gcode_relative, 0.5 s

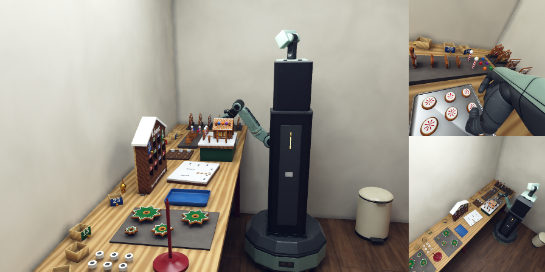R 114 488 906, -17 18 -97, 72 69 0, 26, tips 22 25 129, 22 88 130, 8 52 90, -13 49 80. Base. Camera -2396 171 1611, 95 16 -28, 16 -99 -2

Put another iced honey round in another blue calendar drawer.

G91 G1 X-1.1 Y-0.5 Z-12.8 A0.0 B0.0 C0.0 S26.2
